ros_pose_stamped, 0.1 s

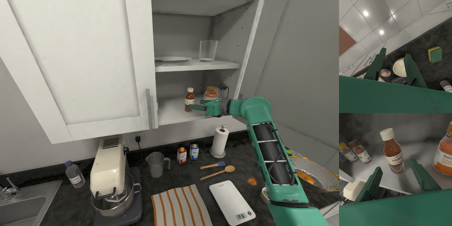R 784 -293 582, 88 40 -25, 42 -91 0, 73. L 330 280 213, 0 0 -100, 74 68 0, 46. Base. Head -15 28. Camera 288 -24 826, 85 -23 -47, -26 -97 0
right_pose: {position: {x: 0.7839, y: -0.2934, z: 0.5818}, orientation: {x: -0.773, y: -0.169, z: -0.597, w: 0.131}}
right_gripper: {position: 0.0729}
left_pose: {position: {x: 0.3298, y: 0.2803, z: 0.2131}, orientation: {x: -0.402, y: -0.916, z: -0.002, w: 0.001}}
left_gripper: {position: 0.0462}
base: {forward: 0.0000, left: 0.0000, turn_left: 0.000}
head: {pan: -0.264, tilt: 0.490}

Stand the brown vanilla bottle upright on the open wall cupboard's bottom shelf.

right_pose: {position: {x: 0.7429, y: -0.3117, z: 0.5827}, orientation: {x: -0.767, y: -0.181, z: -0.600, w: 0.143}}
left_pose: {position: {x: 0.3299, y: 0.2800, z: 0.2131}, orientation: {x: -0.402, y: -0.916, z: -0.002, w: 0.001}}
base: {forward: 0.0000, left: -0.0001, turn_left: 0.000}
head: {pan: -0.262, tilt: 0.490}
